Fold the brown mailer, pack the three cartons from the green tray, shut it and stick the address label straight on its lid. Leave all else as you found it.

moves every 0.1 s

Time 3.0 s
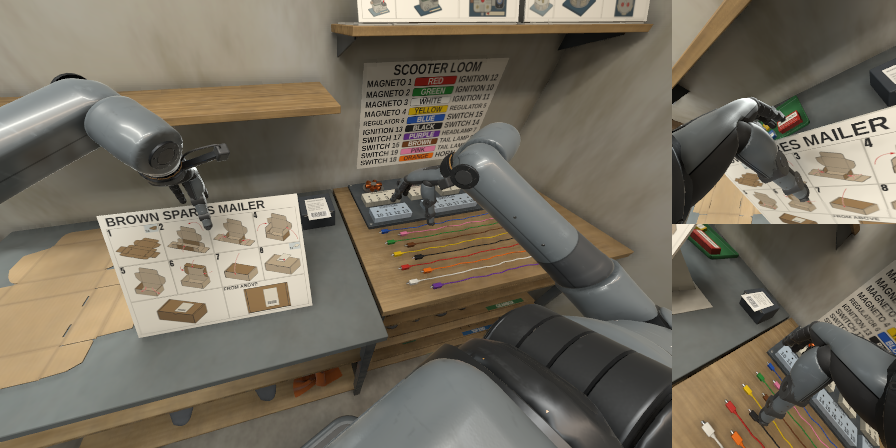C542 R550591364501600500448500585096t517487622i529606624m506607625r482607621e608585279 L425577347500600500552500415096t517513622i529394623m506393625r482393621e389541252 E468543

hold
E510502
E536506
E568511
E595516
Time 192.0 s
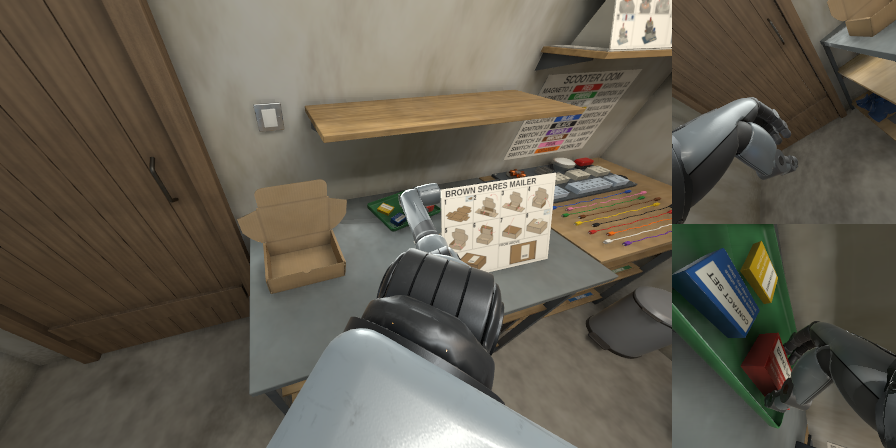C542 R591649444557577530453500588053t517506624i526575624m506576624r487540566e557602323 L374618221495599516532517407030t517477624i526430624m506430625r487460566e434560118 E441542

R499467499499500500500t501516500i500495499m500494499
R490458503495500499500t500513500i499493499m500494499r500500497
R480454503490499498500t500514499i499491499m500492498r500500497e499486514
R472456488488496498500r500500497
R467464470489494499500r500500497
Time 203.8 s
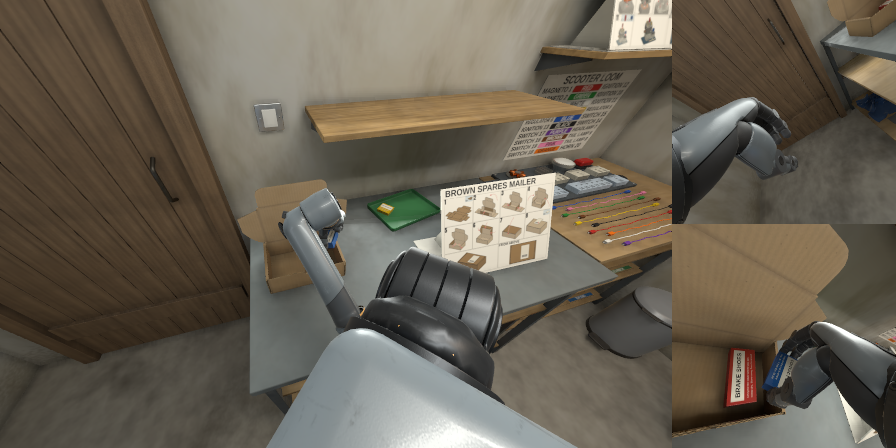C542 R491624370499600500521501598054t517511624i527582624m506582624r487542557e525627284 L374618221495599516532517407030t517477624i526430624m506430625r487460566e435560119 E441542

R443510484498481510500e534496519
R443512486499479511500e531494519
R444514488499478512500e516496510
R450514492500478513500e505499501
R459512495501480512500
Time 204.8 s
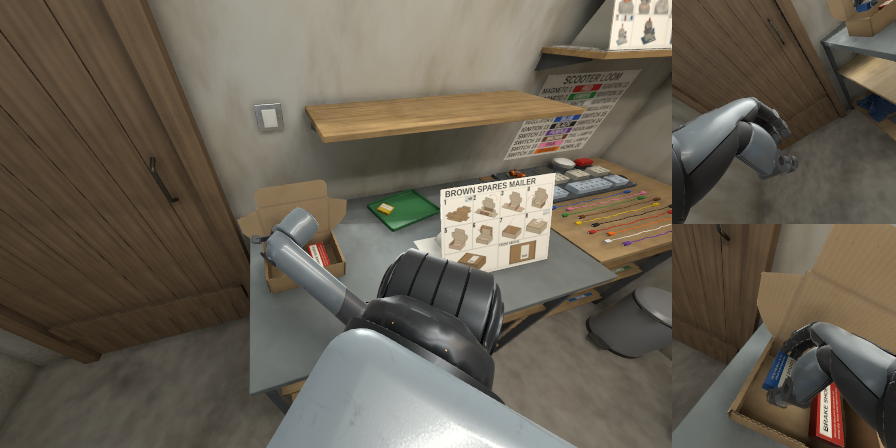C542 R455633363475597492473500596054t517511624i527582624m506582624r487542557e536626291 L374618221495599516532517407030t517477624i526430624m506430625r487460566e435560119 E441542

R498534500e514498494
R498538500e515498495
R499533500e513498497
R500527500
R500520500t501510499i500495500m500495499r500501500
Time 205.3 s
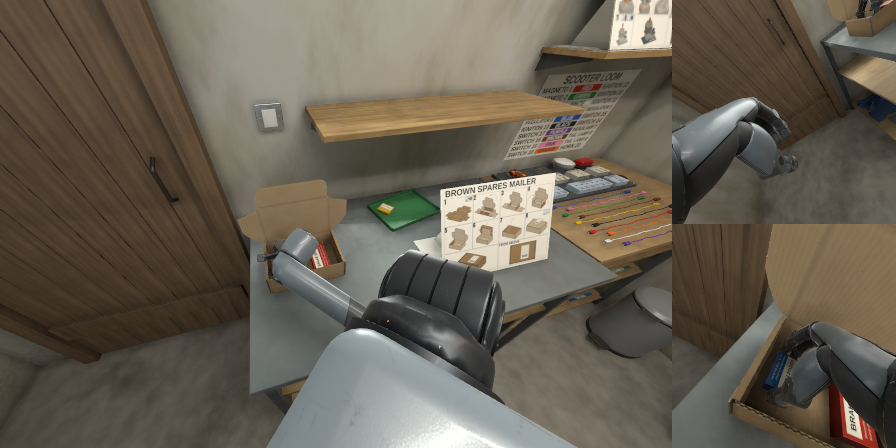C542 R455650363475597492473500596054t517511624i527582624m506582624r487542557e542625288 L374618221495599516532517407030t517477624i526430624m506430625r487460566e435560119 E441542

R500513499t500503500i500498500m500498500
R500509499t500499500i500501500m500501500r500499500
Rt500499500i500501500r500499500
Rt500499500i500502500m500502500
Rt500498500i500503500m500503500
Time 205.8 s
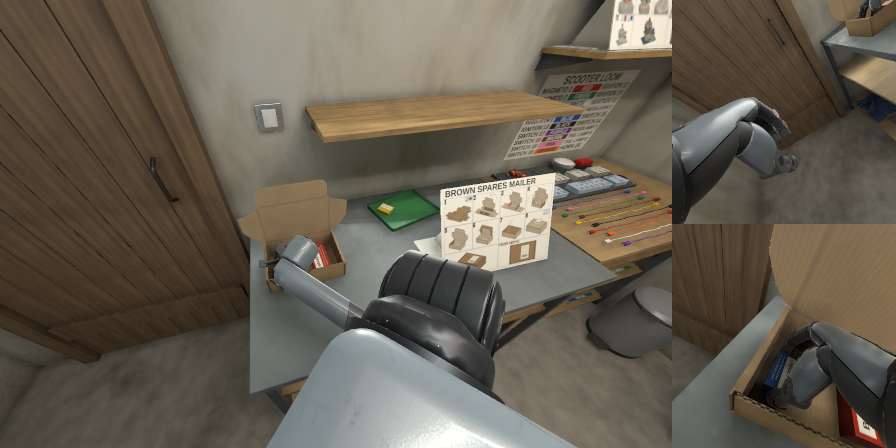C542 R455654363475597493473500596059t516508624i527584624m506583624r487542557e542625287 L374618221495599516532517407030t517477624i526430624m506430625r487460566e435560119 E441542

Rt500495500i501506500m500506500r500500501
Rm500507500r500499505
R500498501t500498500m500506501r500498506
R500491501m500505501r500499506
R500481500m500501500r500500505
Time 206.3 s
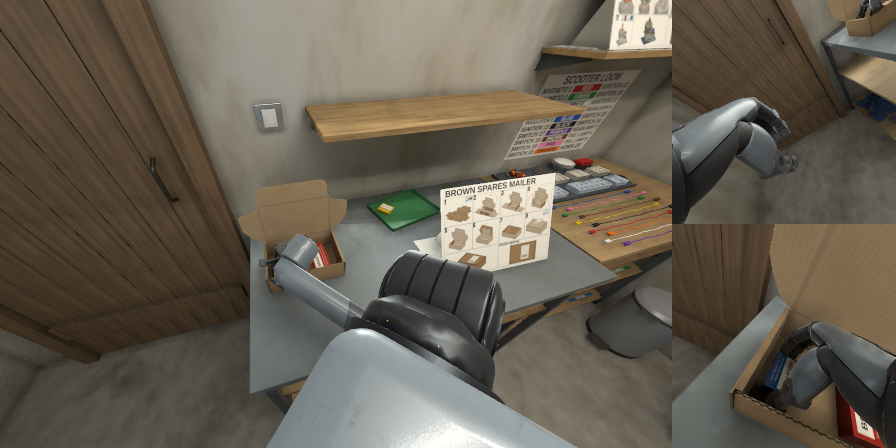C542 R455652363475597493473500596069t516504624i527589624m506592625r487540563e542625287 L374618221495599516532517407030t517477624i526430624m506430625r487460566e435560119 E441542

R501470500m500498500
R501463500
R500460500r500500501
R508464502500504499500i500499500
R523472507501515497500t501505500i500496500m500498499r500500499
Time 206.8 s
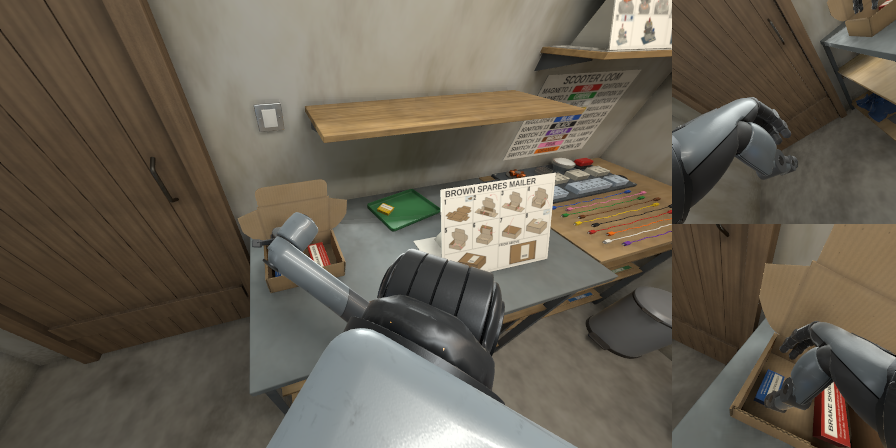C542 R456634363475597493475500597068t516504624i527589624m506590625r487540567e539625292 L374618221495599516532517407030t517477624i526430624m506430625r487460566e435560119 E441542

R538482510501524496500t500501500i500498500m500498500r500500501e501500497
R548490512500527496500t500503500i500498500m500498500r500499500
R554495514500527496500t500499500i500501500r500500501
R555499515500525496500
R556503516499523496500
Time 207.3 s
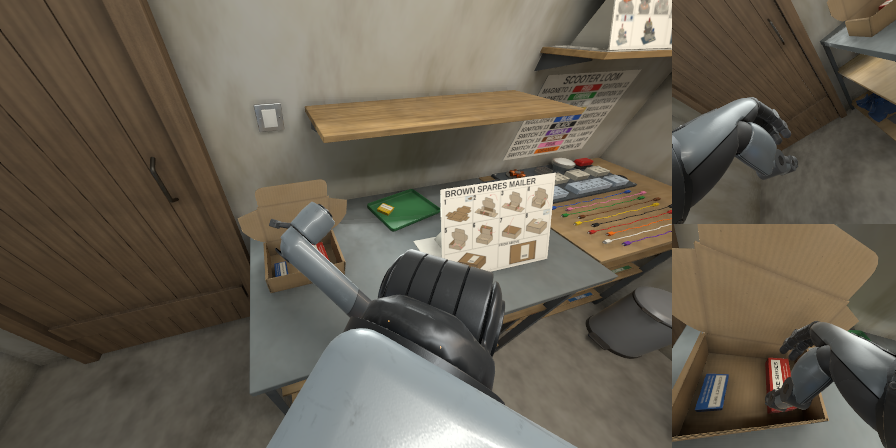C542 R481628370481598505521499598064t517507624i527587624m506587625r487540567e541625288 L374618221495599516532517407030t517477624i526430624m506430625r487460566e435560119 E441542

R556506517499522497500e510498494
R556507518499520497500e511497496
R555507519499518497500e509497499
R554508520498517497500e507498501
R554509522498517497500e507497505
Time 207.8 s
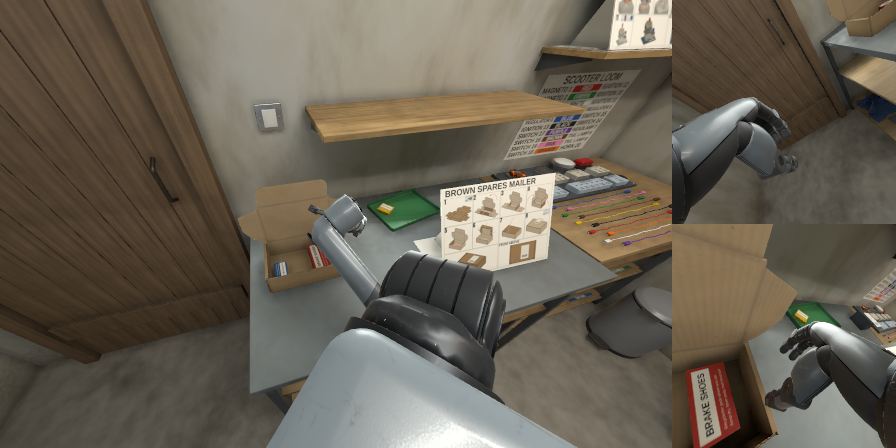C542 R511631380488599508554500584065t517506624i527588624m506587625r487540567e546624286 L374618221495599516532517407030t517477624i526430624m506430625r487460566e435560119 E441542

R553508524498516497500e507497509
R552509525498514497500e506496512
R550509528498513497500e506495516
R549508530498512497500e506494521
R547507533498510497500e507492526
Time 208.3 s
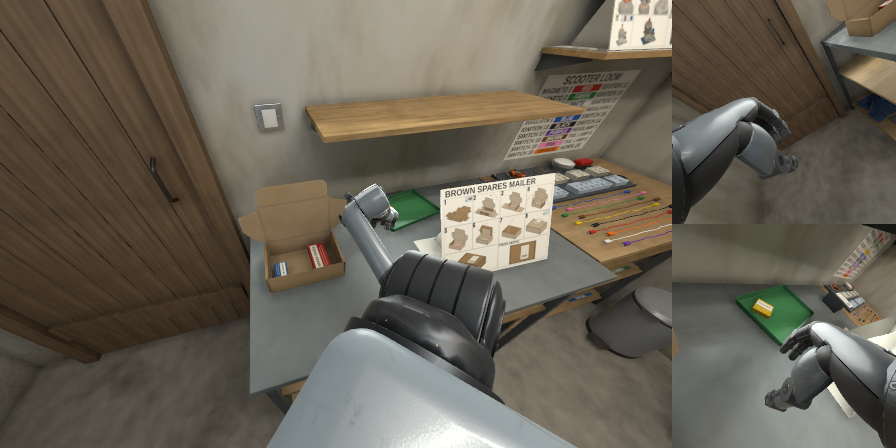C542 R540636394494600505574501567065t517506624i527588624m506587625r487540567e550621294 L374618221495599516532517407030t517477624i526430624m506430625r487460566e435560119 E441542

R544506537498508497500e506489530
R541505542497506497500e505485536
R535503546496504497500e503480542
R528501551496500496500m500501500
R517499556496496495500
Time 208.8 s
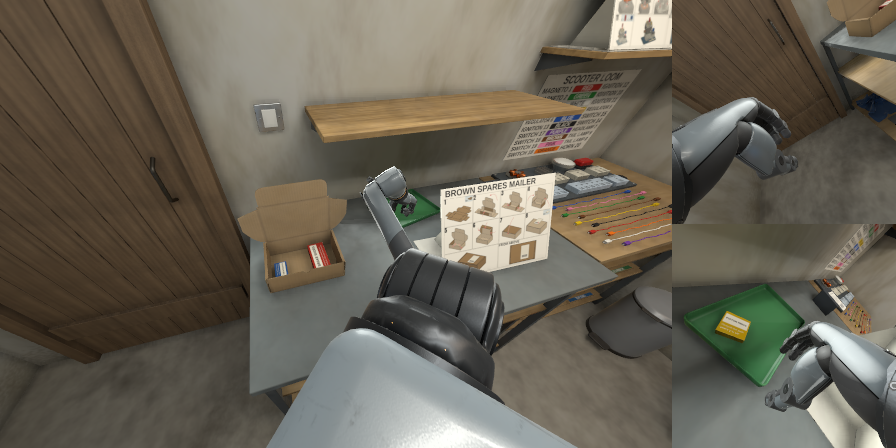C542 R561638416500600498581501559065t517506624i527588624m506587625r487540567e551612315 L374618221495599516532517407030t517477624i526430624m506430625r487460566e435560119 E441542

R505497557496491494500
R492497556496487493500
R483499549496484494500
R479502539496484494500
R482503525497487495500
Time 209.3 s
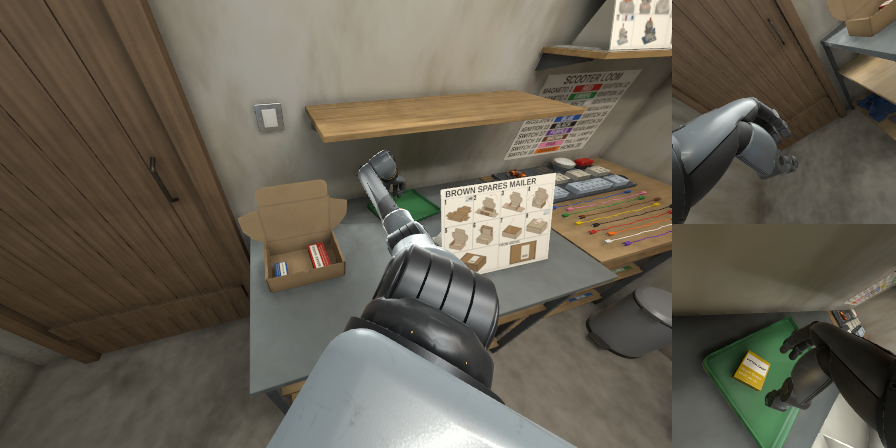C542 R558638442511599489566501575065t517506624i527588624m506588625r487540567e541594338 L374618221495599516532517407030t517477624i526430624m506430625r487460566e435560119 E441542

R490502512
R496500503501497499500
R499500500
hold
R501505500t500499500
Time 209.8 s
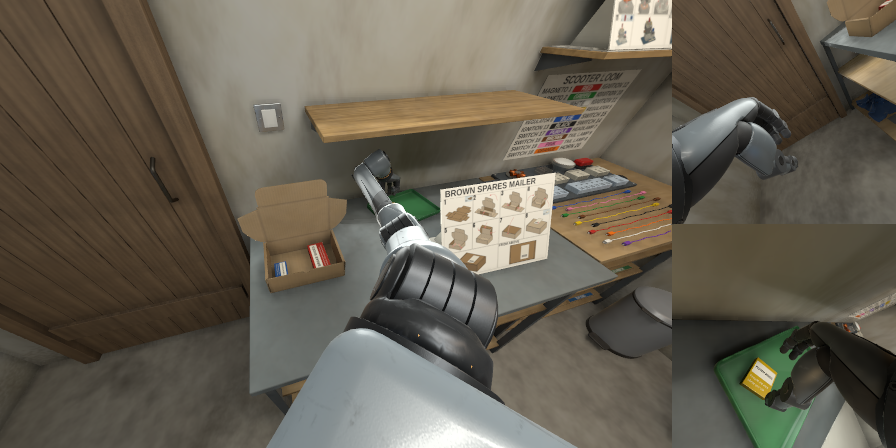C542 R555639445514598490560500580065t517506624i527588624m506588625r487540567e538592340 L374618221495599516532517407030t517477624i526430624m506430625r487460566e434560119 E441542

R502514500
R502521500500499500500
R502522500
R502520500
R501518500
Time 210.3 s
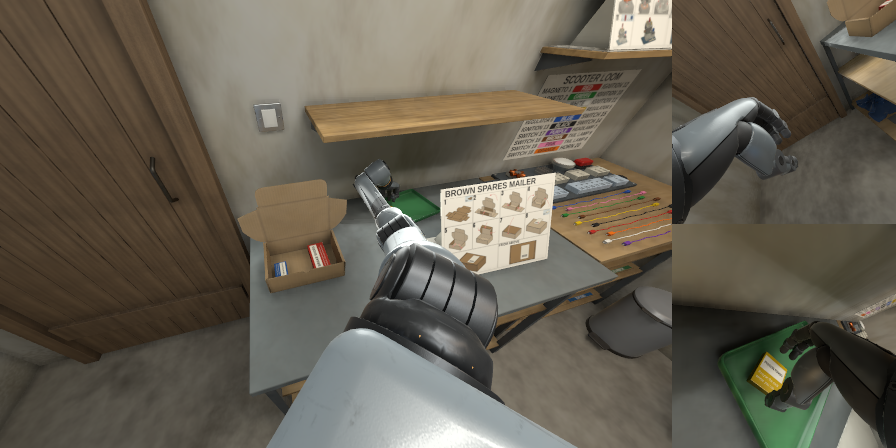C542 R557648445514598489560500580066t517506624i527588624m506588625r487540567e536593340 L374618221495599516532517407030t517477624i526430624m506430625r487460566e435560119 E441542

R499515500
R499513500
R500509500
R500504500
hold
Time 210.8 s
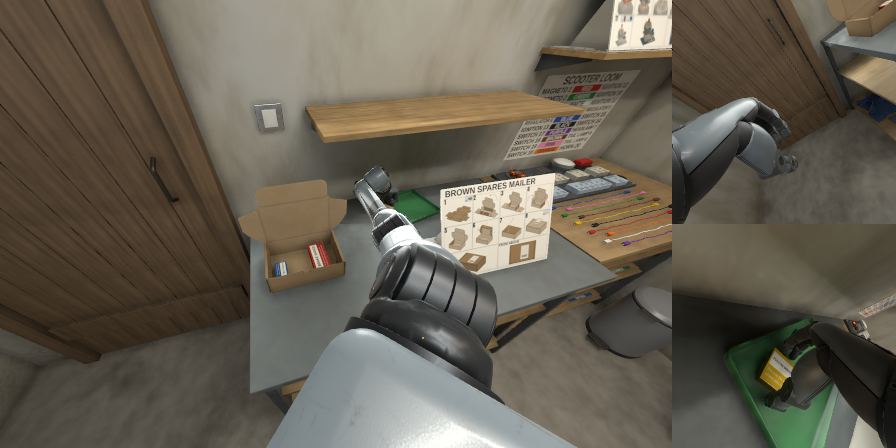C542 R557653446515598490560499580066t517506624i527587624m506588625r487540567e534593341 L374618221495599516532517407030t517477624i526430624m506430625r487460566e435560119 E441542

Ri500501501
hold
Rt500504500i500495500m500495500
R500503499i500497500
Rt500504500i500496500m500495500
R500502499t500504500i500495500m500495500
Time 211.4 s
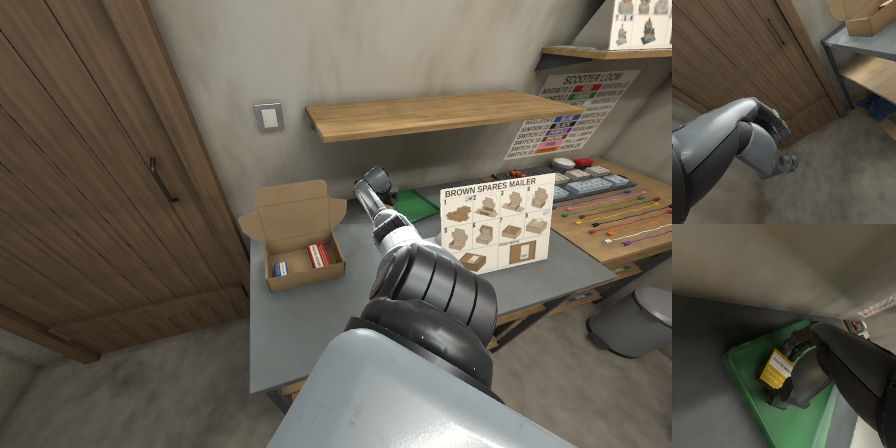C542 R557653446515598491560499580058t517509624i527586625m506583625r487540567e534593341 L374618221495599516532517407030t517477624i526430624m506430625r487460566e435560119 E441542

Rt500504500m500495500
Rt500504500m500495500
Rt500499500i500495500m500501500
Rm500501500
Ri500495500
Ri500495500
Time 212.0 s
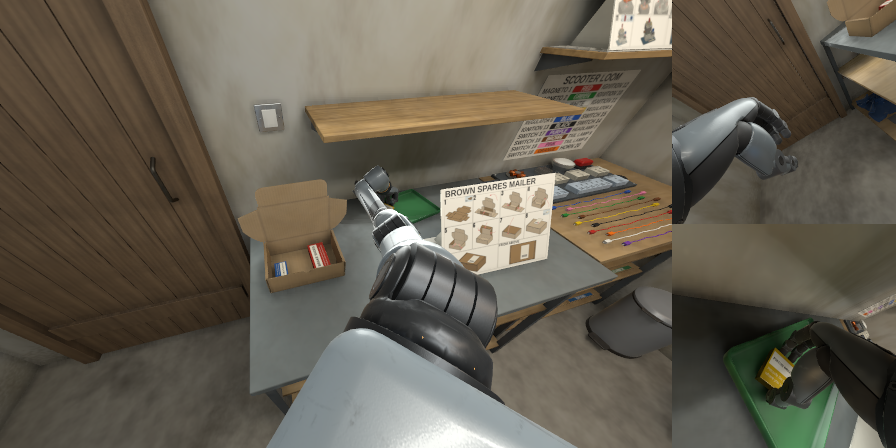C542 R557653446515598491560499580055t517510624i527582625m506581625r487540567e534593341 L374618221495599516532517407030t517477624i526430624m506430625r487460566e435560119 E441542

hold
R500500499i500495500
R500493499t500502500i500499500m500499500
R500484499t501508499i500498499m500496499r500500498
R500474500t501514499i500496499m500494499r500500497
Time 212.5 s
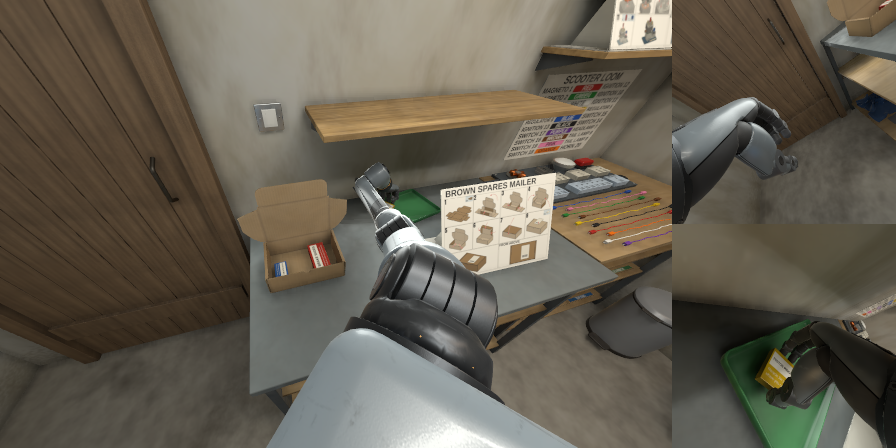C542 R557649445514598490560500580052t517511623i527580624m506580624r487540566e536594340 L374618221495599516532517407030t517477624i526430624m506430625r487460566e435560119 E441542

R501473496503499500500t501514499i500494500m500494499r500500497
R505476487509497500500t500514499i499492500m500493499r500500497
R510481479514497499500m500492499r500500497
R512482474517496499500i499492499r500500497
R506482463518495498500t501513499r500500497
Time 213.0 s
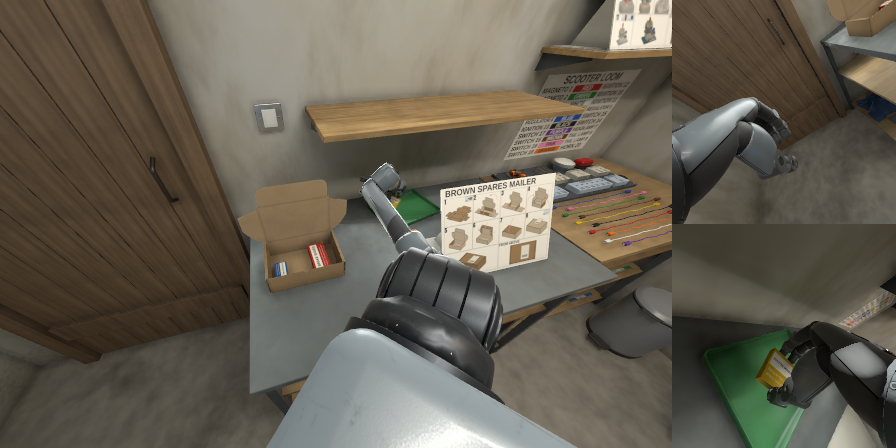C542 R560637437516598513555481582050t516512624i526579625m506579625r487540561e551605325 L374618221495599516532517407030t517477624i526430624m506430625r487460566e434560119 E441542

R499481451518494497500
R490481444517494496500r500501497
R481484443514493496500
R472488445510493496500
R466492448507493496500r500501499
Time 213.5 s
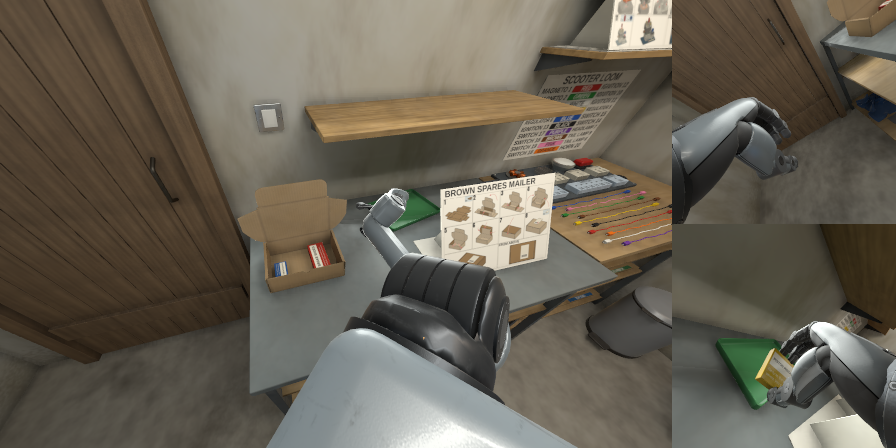C542 R550628409520590540542456579050t516512624i526579625m506579625r487541558e562616291 L374618221495599516532517407030t517477624i526430624m506430625r487460566e434560119 E441542

R461494453504492496500e502504460
R457496456501491495500e501501469
R453498460498491495500e498501478
R450499463497491496500e495502486
R447501467495490496500e492504494
